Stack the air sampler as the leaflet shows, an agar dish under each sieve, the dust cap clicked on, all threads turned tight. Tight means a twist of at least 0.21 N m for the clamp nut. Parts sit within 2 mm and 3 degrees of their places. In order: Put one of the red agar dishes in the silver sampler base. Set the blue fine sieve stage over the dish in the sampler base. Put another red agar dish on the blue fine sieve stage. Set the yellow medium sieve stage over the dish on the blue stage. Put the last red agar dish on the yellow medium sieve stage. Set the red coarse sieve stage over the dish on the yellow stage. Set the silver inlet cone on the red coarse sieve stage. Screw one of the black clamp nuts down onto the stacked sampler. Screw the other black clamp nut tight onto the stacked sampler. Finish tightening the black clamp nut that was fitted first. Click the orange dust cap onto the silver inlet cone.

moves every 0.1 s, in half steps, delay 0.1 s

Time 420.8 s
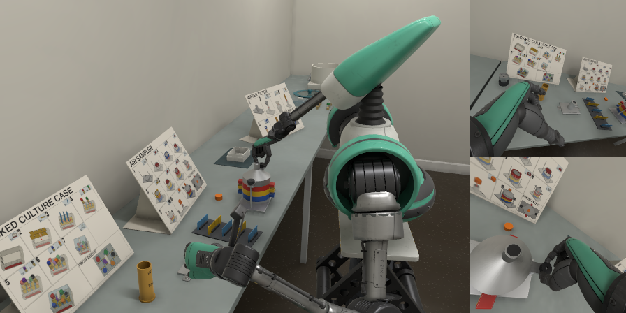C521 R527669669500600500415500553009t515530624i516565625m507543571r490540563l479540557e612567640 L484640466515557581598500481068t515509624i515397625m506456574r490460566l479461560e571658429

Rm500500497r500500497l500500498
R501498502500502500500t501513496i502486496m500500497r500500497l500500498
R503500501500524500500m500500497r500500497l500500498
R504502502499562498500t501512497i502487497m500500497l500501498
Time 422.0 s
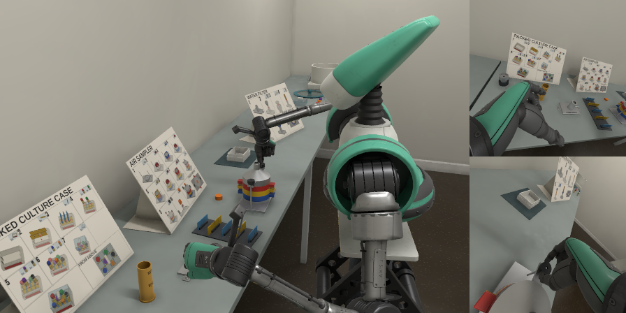C521 R526668671499600500526500597011t516529624i516565625m507545563r490543556l478542551e603595647 L484640466516557581598500481068t515509624i515397625m506456574r490460566l479461560e571658429

hold
Rt499505499i501494499
Rt499501500i500499500
R506504498499484498500t499499500i500501500
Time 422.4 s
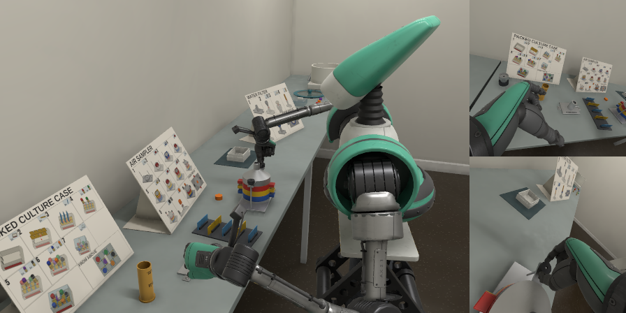C521 R526668671499600501526500597012t517528624i516566626m507545563r490543556l478542551e603596647 L484640466515557581598500481068t515509624i515397625m506456574r490460566l479461560e571658429

R506504498499444498500t499499500i500501500
R506500498502406499500t499498500i500501500
R503496498502388499500t500498500i500502500
R501496497500398500500t500494500i500506500m500499503r500499502l500499501
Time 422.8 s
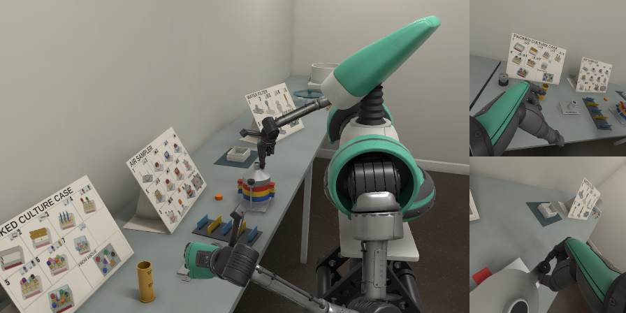C521 R527669671500600501480499598015t517526625i516567626m507545563r490543556l478542551e609585645 L484640466516557581598500481068t515509624i515397625m506456574r490460566l479461560e571658429

R499496498500438500500t499494500m500499506r500496504l501498505
Rt499496500m500500506r500499505l500499504
R500500500m500500506r500499503l500499503
Ri499501500m499500505r499501504l500499504
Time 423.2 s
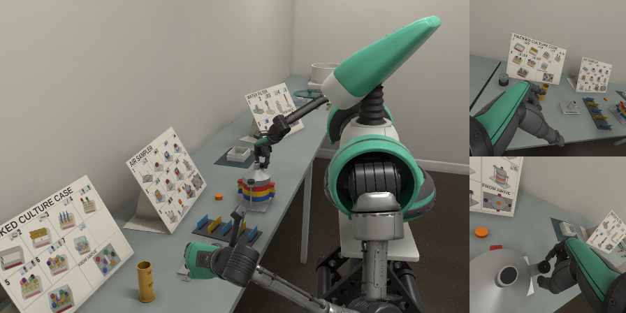C521 R527669670500600501445499584023t516520625i516573626m507544569r490541560l478540555e613574642 L484640465515557581598500481068t515509624i515397625m506456574r490460566l479461560e571658428

Rt499500500m499500504l501499504
Rr500501503
R499500498t499505500i500494500r500499503l501500502
R494500499t500506500i500493500m500500501l500500501
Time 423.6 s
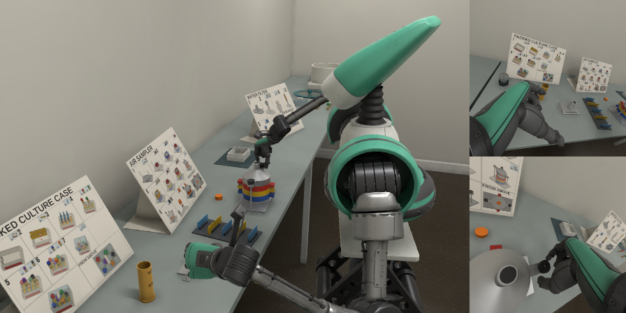C521 R527669670500600501445499584022t515521625i515573626m506544573r490541565l479539559e613574642 L484640466515557581598500481068t515509624i515397625m506456574r490460566l479461560e571658429

R492500498t500506500i500493500
R494500499t500505500i500495500
Rt501507499i501491498
Rt501515496i502483495m500500497r500500497l501501498
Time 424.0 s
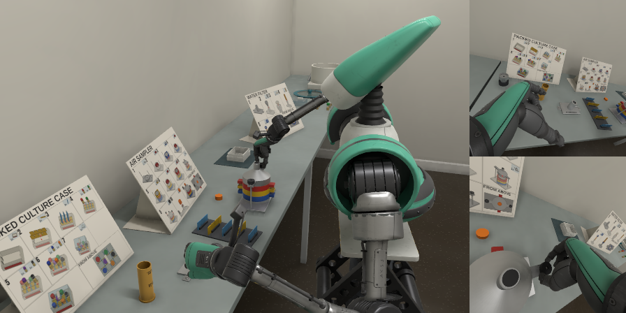C521 R526669670500600501445499584013t515527625i515567626m506543574r490540566l478539560e613575642 L484640466515557581598500481068t515509624i515397625m506456574r490460566l479461560e571658429

R500500500498514501500t501511497i502487496
R500500500498556501500t500507498i501491497m500500497r500500497l501501497
R501502502500594500500t500505499i501492498m500500497r500500497
R503502501499610498500t501506498m500500497l500500498
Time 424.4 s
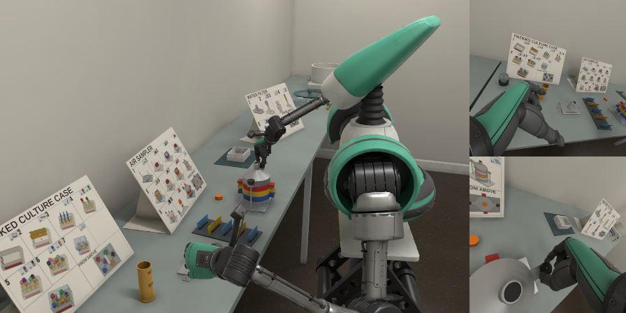C521 R526669670499600500469500595010t515529624i516565625m506544571r490540563l479540557e611578643 L484640465515557581598500481068t515509624i515397625m506456574r490460566l479461560e571658429

R504502499499600498500t501509498i501489497m500500497r500500497l500500498
R505502497499558498500t501510497i501488496m500500497l500500498
R505502497499520498500m500500497r500501497l500501498
Ri501487496m500500497r500501497l500501498
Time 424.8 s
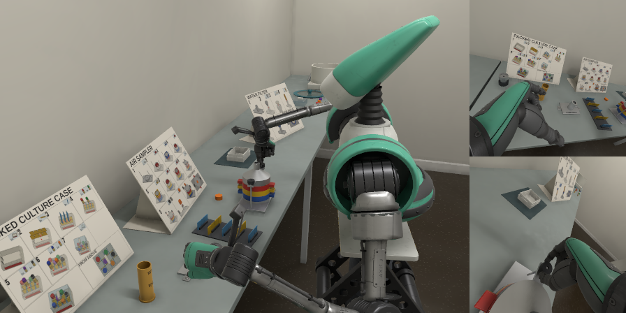C521 R525669671499600500525500597010t516529624i516565625m506544567r490540559l478540554e603596647 L484640466516557580598500481068t515509624i515397625m506456574r490460566l479461560e571658429

Rt500514496i502483495m500500497l500501498
Rt500510497i502488497m500500499r500500499
Rt499502499i500497499m500500501r500500501l500500501
R505500497500484500500t500499500i500501500m500500502
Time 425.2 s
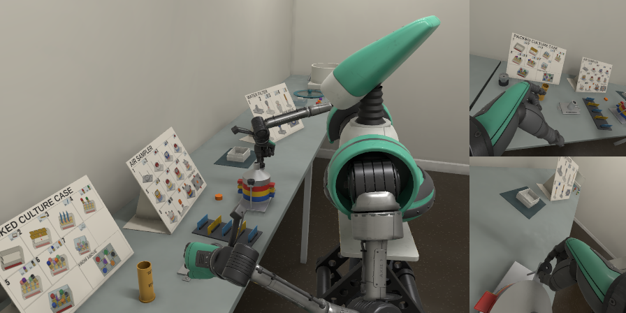C521 R525669671500600500526500597010t517529624i516566625m506544564r490541557l478541552e602597647 L484640466515557581598500481068t515509624i515397625m506456574r490460566l479461560e571658429

R503500498500442500500t500498500i500501500
R504498499502404499500t499498500i500501500
R504496499502386499500t499498500i500502500e552396477
R502496499500386500500t499494500i500505500m500500502r500500502l500500501
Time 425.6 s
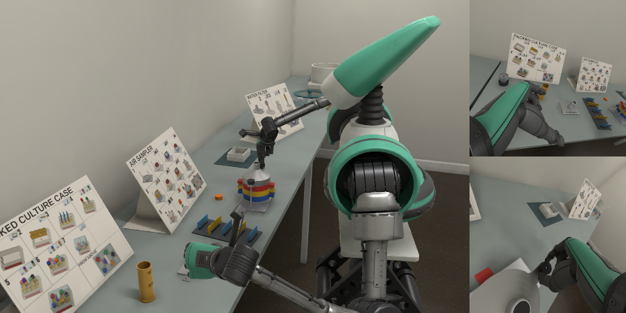C521 R526669671500600501479500598014t517527624i516567625m506544566r490541558l478541553e608585645 L484640466515557581598500481068t515509624i515397625m506456574r490460566l479461560e571658428

R499496498500396500500i500505500m500500505r500500503
R499498498500404500500t499495501i499504500m500500506r500500504l501498503
R497496499501430502500m500500505r500500504l501498503
R497494502499466503500m500500503l501499504
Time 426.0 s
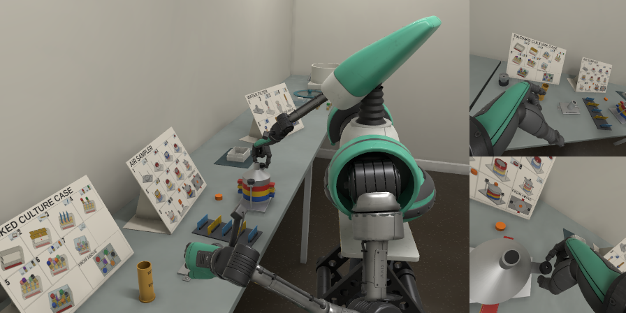C521 R527669670501600500419501559023t516520624i515573625m506543571r490541562l478540556e613571641 L484640466515557581598500481068t515509624i515397625m506456574r490460566l479461560e571658428

Rm500500502r500500502l501499502
Rr500500502l500500502
R500498500501500502500m500500501
hold
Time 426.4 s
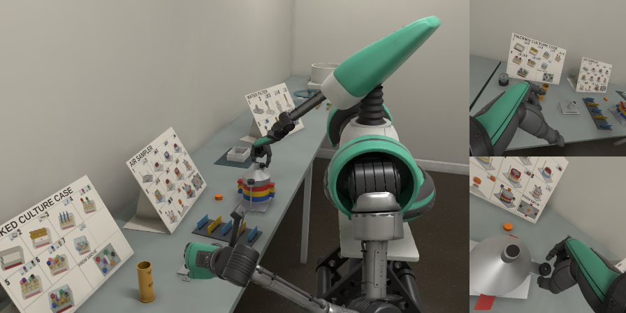C521 R526669670500600500415500553024t515520625i515574625m506543573r490541565l479539559e612568640 L484640466515557581598500481068t515509624i515397625m506456574r490460566l479461560e571658428

Rr500499501
Rt500502500i500499500
R502500499t500506500i500495500
R503500498t500506500
R503500498t500506500i500495500
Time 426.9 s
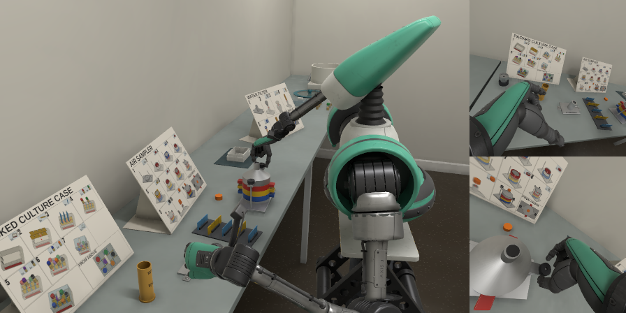C521 R526669670499600500415500553021t515522625i515572625m506543574r490540566l478539559e613568640 L484640466515557581598500481068t515509624i515397625m506456574r490460566l479461560e571658428

Rt500504500i500495500
Rt500507498i501493498r500500499
R500498500500502500500t501519494i503481494m500500498r500500497l501500498
R503500501499528498500t502523492i504477492m500500497
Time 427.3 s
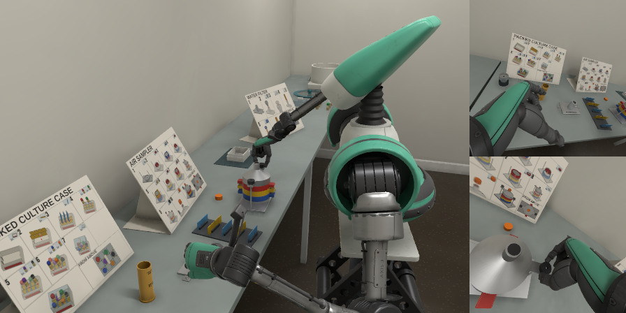C521 R527669669499600500415499552012t516528625i515567625m506543574r490540566l478539559e613568640 L484640466515557581598500481068t515509624i515397625m506456574r490460566l479461560e571658428

R503502501499566498500t502527490i504473490m500500497r500500497l501501497
R503502501500592500500t503529488i504471488m500500497r500500497
R501502502501606502500t505527489i503472488m500500497r500500497l500500498
R502502503500614500500t505524491i504475491m500500497r500500497l500500498
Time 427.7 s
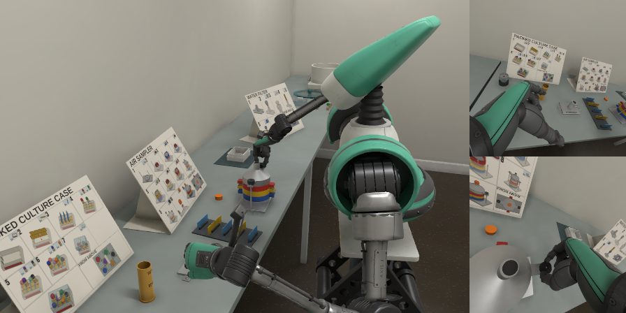C521 R526669670500600500442500582008t514531624i516565625m506543570r490540562l479540556e614575642 L484640465515557581598500481068t515509624i515397625m506456574r490460566l479461560e571658428

R505502504499616498500t504521493i504478493m500500497r500500497l500500498
R506504501499598498500t503518494i502482494m500500497l500501498
R507504500499554498500t503515495i500485495m500500497r500501498l500501498
R506504498499518498500t503512496i500488496m500500497r500501498l500501498
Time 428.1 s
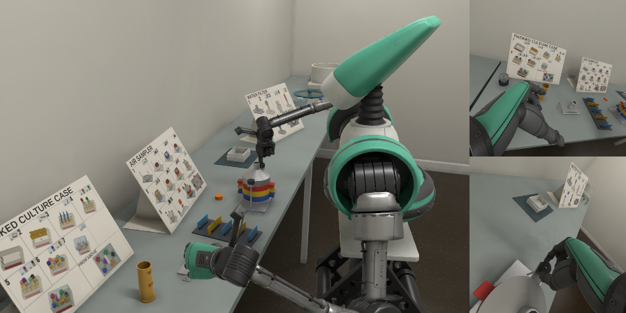C521 R526668671499600500518500598009t515530624i517565625m506543566r490540559l479540554e604593646 L484640465515557581598500481068t515509624i515397625m506456574r490460566l479461560e571658428

Rt502511497i500490497m500501498l500501498
Rt502513497i501488497r499501499
Rt501508498i501492498r500501500
R506504501t500501500i501498500m500499501r500500501l500500501
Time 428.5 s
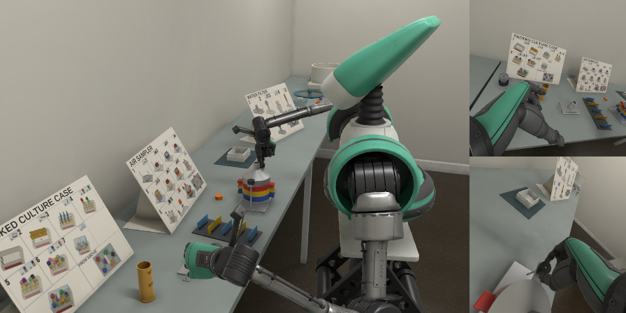C521 R526668671499600500526500597010t516530624i515565625m506544563r490541557l478541551e603596647 L484640466515557581598500481068t515509624i515397625m506456574r490460566l479461560e571658428

R506502501499480498500t499499500i500501500
R504502502501438497500t499499500i500501500
R501500502502402499500t499499500i500502500
R503498501500386500500t499498500i500503500
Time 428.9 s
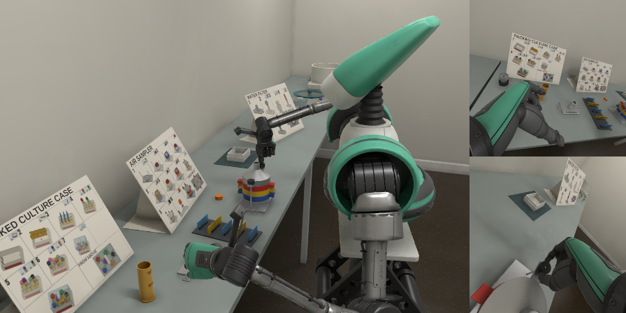C521 R526669671500600501497499600013t516527624i516567625m506543564r490541558l478541552e609585645 L484640466516557581598500481068t515509624i515397625m506456574r490460566l479461560e571658428

R504496499500386500500t499494499i500506500m500500503r500500502l500500501
R502496499500396500500t499494500m500500506l501497503
R499498498500406500500m500500506r500501504l501498504
R497496499500426500500i499501500m500500506r500500504l500499502
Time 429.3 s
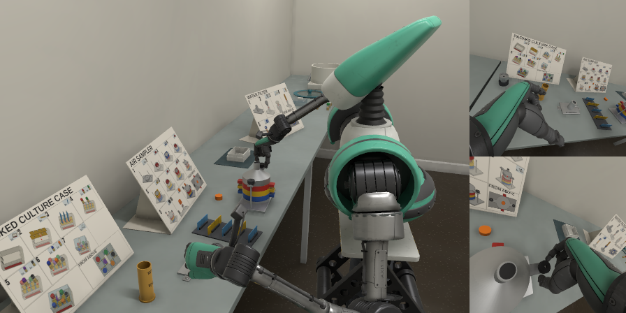C521 R527669670500600500434500575021t515522624i516572625m506543567r490541559l478540553e614573641 L484640465515557581598500481068t515509624i515397625m506456574r490460566l479461560e571658428

R496494501501452502500l500500502
R496494501501468502500m500501503r500500502l500500502
R497496499501474502500r500500502
R501498504501476502500l500500502
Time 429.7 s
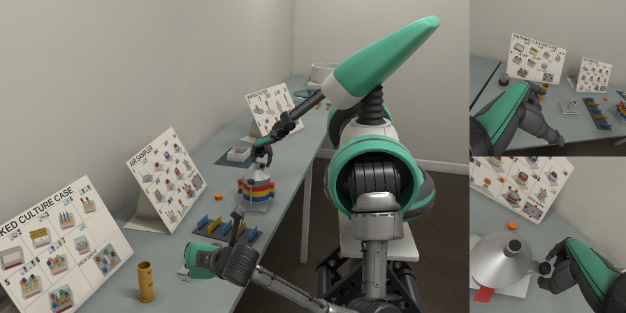C521 R527669670501600500409500541024t515520624i515573625m506543574r490541564l478539557e608563639 L484640466515557581598500481068t515509624i515397625m506456574r490460566l479461560e571658428

R502500503500476500500r500500502
R504502499497474499500r500499501e543550510
R504502499499474498500l501500501
R502502499500472500500
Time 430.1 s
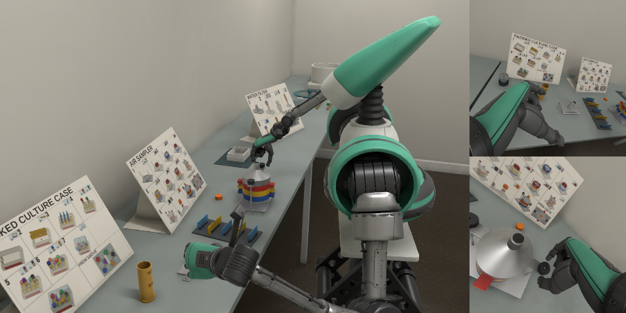C521 R527669670500600500404500526024t515520624i515573625m506544574r490541566l478539559e614570640 L484640466515557581598500481068t515509624i515397625m506456574r490460566l479461560e571658428

R500500500500460500500
R502500499499444498500
R501500497500432500500
R499500498500418500500
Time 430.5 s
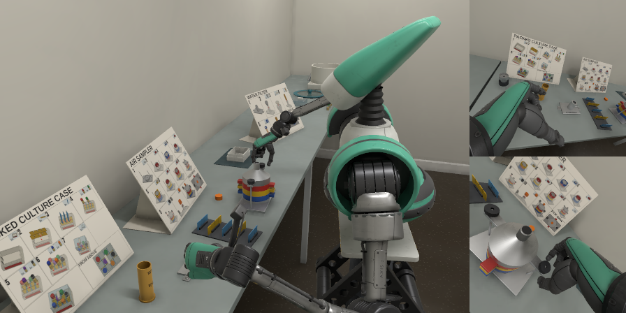C521 R527669670500600500400500497024t515520624i515573625m506544574r490540566l479539559e619581642 L484640465515557581598500481068t515509624i515397625m506456574r490460566l479461560e571658428

R499500498500400500500
R499500498500414500500
R499500498500456500500
R502500499500488500500
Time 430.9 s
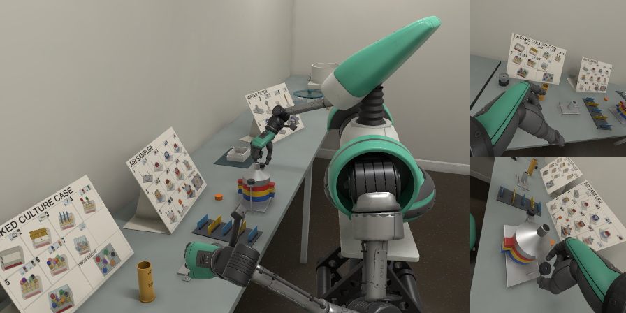C521 R527669670500600500421500438024t515520624i515573625m506544574r490540566l479539559e610592645 L484640466515557581598500481068t515509624i515397625m506456574r490460566l479461560e571658428

hold
hold
R501500502
hold
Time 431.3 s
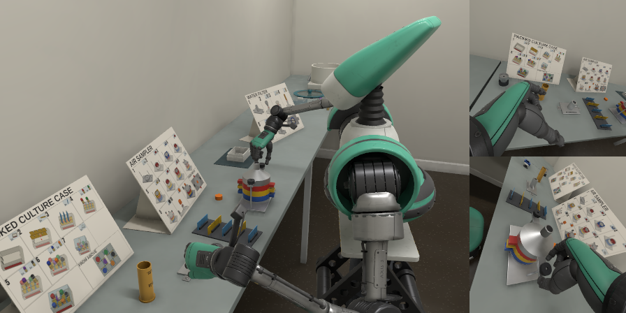C521 R527669670499600500425499434024t515520624i515573625m506544574r490540566l479539559e609593646 L484640465515557581598500481068t515509624i515397625m506456574r490460566l479461560e571658428

hold
Rt500503500i500497500
R499498503t500506500i500495500
hold
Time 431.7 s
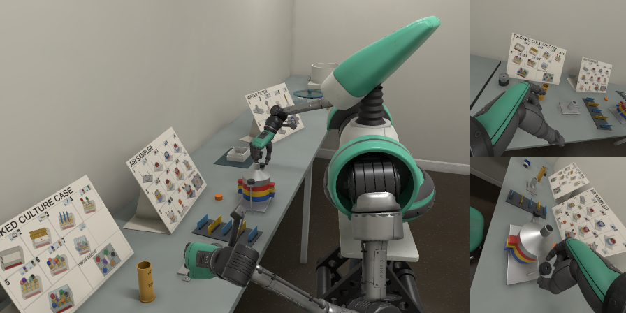C521 R527669670500600500425500434022t515521624i515572625m506544574r490540566l479539559e609593646 L484640466515557581598500481068t515509624i515397625m506456574r490460566l479461560e571658428

Rt500505500i500495500
R500500500t500504500i500495500
R500500500500508500500t501510498i501490498m500500499r500500499l500500499
R500500500502548499500t502523492i503477492m500500497r500500497l500500498
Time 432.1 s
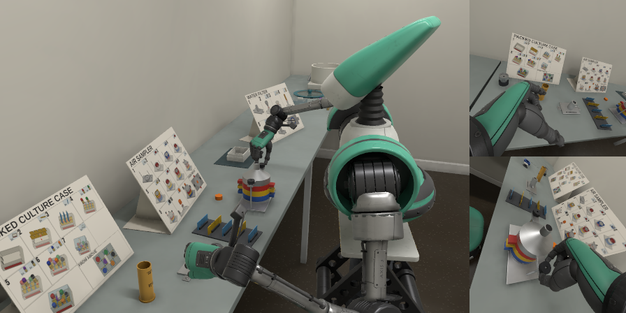C521 R527669670500600500425500434014t515527625i515567626m506544574r490540566l479539559e609593646 L484640466515557581598500481068t515509624i515397625m506456574r490460566l479461560e571658428

R502500499502586499500t502524491i504476491l500500497
R503498498501590502500t503523492m500500497r500500497
R503498501501580502500m500500497r500500497l501501498
R499498503500572500500t507519494i503480493m500500497r500500497l501501498
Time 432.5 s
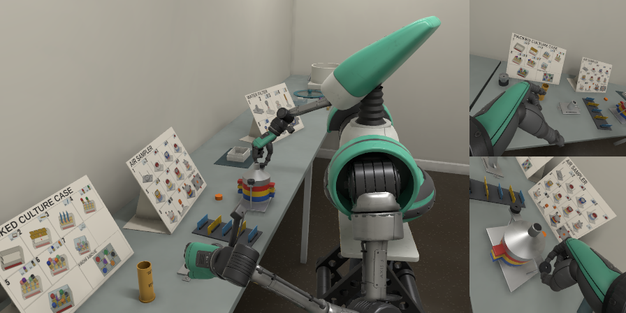C521 R527669670500600500403500477009t511530623i516565625m507544571r491540563l479539557e617585643 L484640465515557581598500481068t515509624i515397625m506456574r490460566l479461560e571658428

R498496501500556500500t508517495i502482494m500500497r500500497l501501498
R498496501501538502500t508515496i501484495m500500497r500500497l500500498
R498496501501528502500t508515496i501485496m500500497l500500498
R498496501501526502500t508514496i501487496m500500497r499501498l500500498e468452492
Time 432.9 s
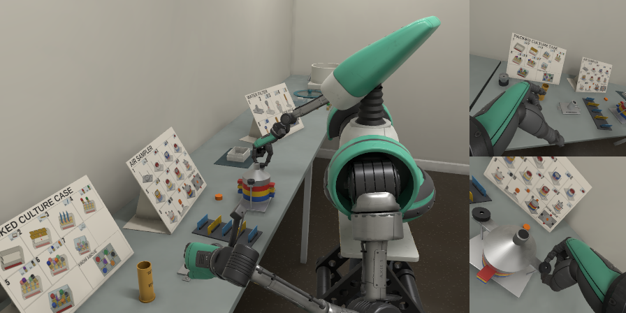C521 R527669670500600500402500518010t512530624i516564625m507544567r491540559l479540554e617575641 L484640466515557581598500481068t515509624i515397625m506456574r490460566l479461560e571658428

R498496501502526499500t508513497i501489497m500500497
R496496498500524500500t507510498i500491498m500501498l500501499e453446488
R497496495498524501500t507509498i500493498r500501499l500501499e471468493
R499498496498526501500t506508498i499496499
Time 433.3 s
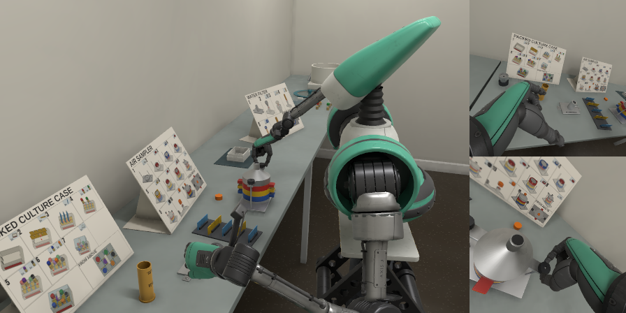C521 R527669670500600501407500536011t513528624i516564625m507544563r490541557l479541552e609565639 L484640466515557581598500481068t515509624i515397625m506456574r490460566l479461560e571658428

R502498499500528500500t505506499i500497499m500500501r500502500
R504500502500540500500t501504499i500498499m500499502r500501501l500500501
R503502505498566501500i500497499m500499503r500500502l500499502
R502502506500590500500t498502499m500500503r500499502l501499502
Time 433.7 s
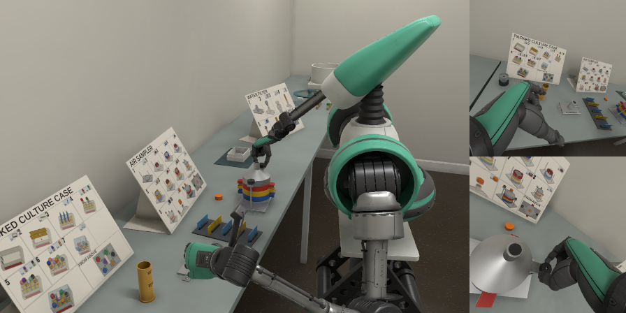C521 R527669669500600500416500555011t518529624i515566625m507544564r490542557l478541552e612567640 L484640465515557581598500481068t515509624i515397625m506456574r490460566l479461560e572658429

R501502504500606500500t500505499i501492498
R499502503500612500500t501510497i502489497m500501500r500501500
R501504502500614500500t502515496i502486496m500500498r500501498l500501499
R501504502499608498500t505519494i502484495m500500497l500501498
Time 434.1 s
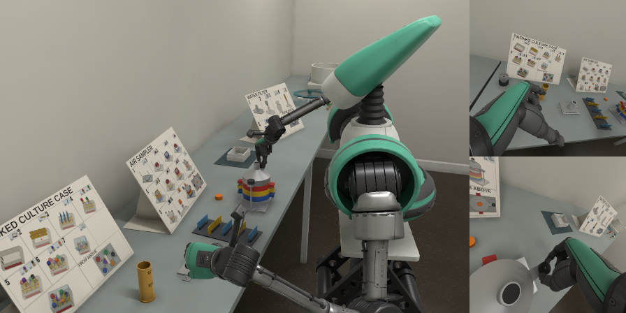C521 R526669671499600500474500597012t513527624i516565625m507544566r490541559l479540553e610581644 L484640465515557581598500481068t515509624i515397625m506456574r490460566l479461560e572658429

R499504498499570498500t508524493i503481494r499501498
Rt510526492i503481493
Rt511525492m500501499
Rt511521493i502483494
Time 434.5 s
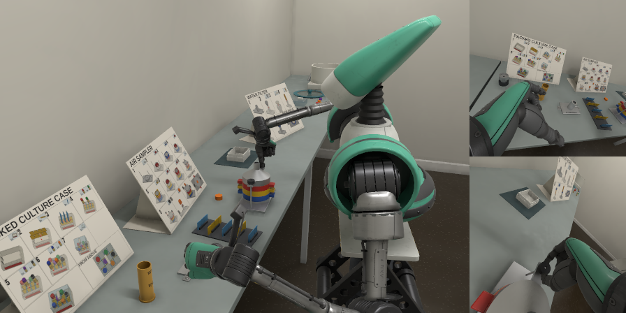C521 R526668671500600501525499597010t510529624i516563625m507544563r490543557l478541552e603596646 L484640466515557581598500481068t515509624i515397625m506456574r490460566l479461560e571658429

Rt508515496i501488496r500500499
Rt502505499i501496499m500499500
R500502500498502501500t499500500i501500500r500500501
R500502500t499499500i501501500r500500501
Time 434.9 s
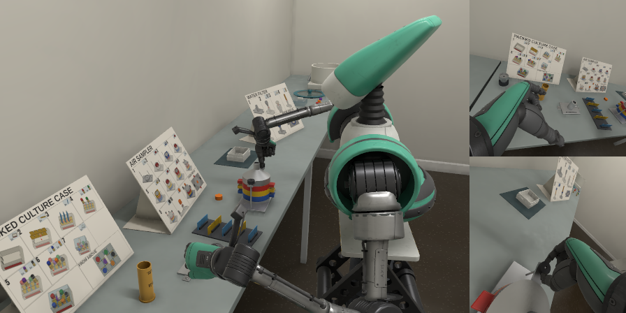C521 R526668671500600501525499597011t512528624i515564625m507545563r490543556l478541551e603596647 L484640465515557581598500481068t515509624i515397625m506456574r490460566l479461560e572658429

Rt500498500i500501500
Rt500498500i500502500
Rt501494500i500505500m500500502r500500501l500499501
Rt502493500i499508500m500499506r500500503l500499504
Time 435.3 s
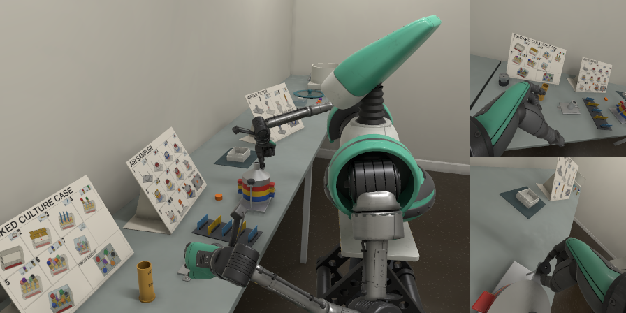C521 R526669671499600500526500597014t511526624i516566625m507544563r490543557l478541551e603596647 L484640466515557581598500481068t515509624i515397625m506456574r490460566l479461560e571658429

Rt503495500i499506500m500498507r500500504l500499503
Rt503498500m499499507r500498506l501498503
Rm499501505l501498503
Rr500498503l501499503
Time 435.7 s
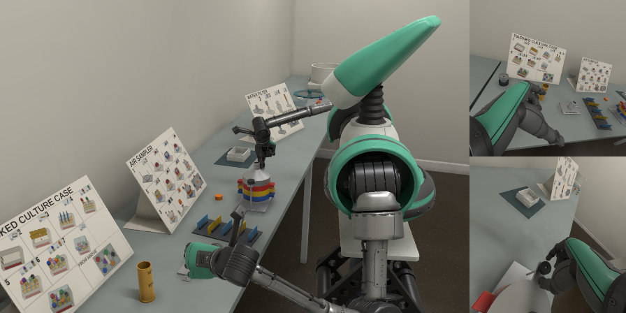C521 R526669671500600500526500597023t514520624i515574625m506543571r490541563l479539556e603596647 L484640466515557581598500481068t515509624i515397625m506456574r490460566l479461560e571658429

R500498500m500501502r500500502
R500492500l500500501
R500486500r500500501l500500501
R500476500
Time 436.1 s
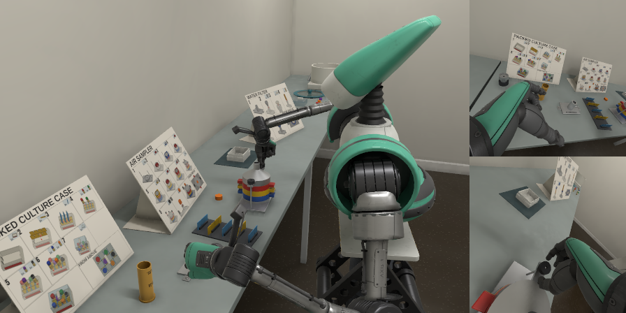C521 R526668671500600500526500597024t514520624i515574625m506544574r490540565l479538558e603596647 L484640466515557581598500481068t515509624i515397625m506456574r490460566l479461560e571658429

R500464500l500501501
R499450498
R499444498
R502462499
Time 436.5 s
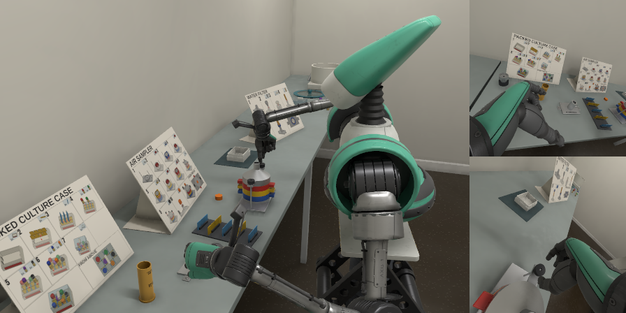C521 R526659671499600500526500597024t514520624i515574625m506544574r490540566l478539559e604592646 L484640466515557581598500481068t515509624i515397625m506456574r490460566l479461560e571658429

hold
hold
hold
hold
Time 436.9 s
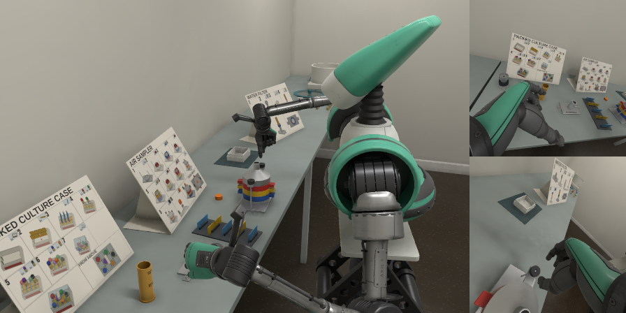C521 R526656671500600500526500597024t514520624i515574625m506544574r490540566l478539559e605591646 L484640466515557581598500481068t515509624i515397625m506456574r490460566l479461560e571658429

R497494492500488500500t501496500i500503500
R494490484500476500500i500504500
R495490479500470500500
R494492477500466500500
R494494477500462500500
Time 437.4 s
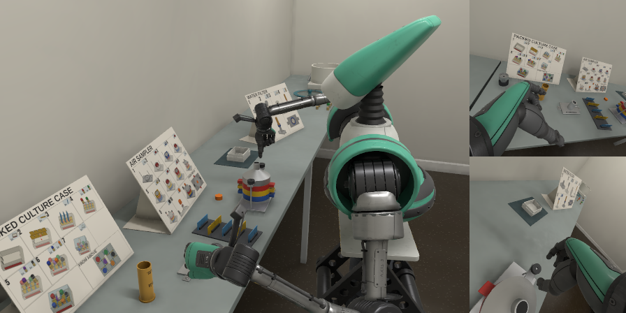C521 R525655668500600500512500599030t515516624i515578625m506544574r490540566l478539559e607587646 L484640466515557581598500481068t515509624i515397625m506456574r490460566l479461560e571658429

R493496478500462500500
R493496478500462500500
R493496478500462500500
R493498476500464500500
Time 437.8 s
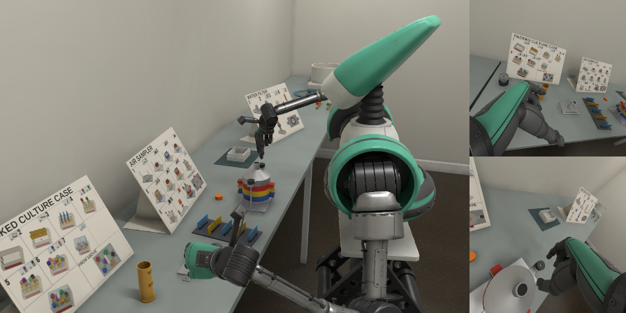C521 R524654663500600500484500599030t515516624i515578625m506544574r490540566l478539559e611581644 L484640466515557581598500481068t515509624i515397625m506456574r490460566l479461560e571658429

R493498476500464500500
R494498477500462500500
R494498477498462501500
R493498476498464501500
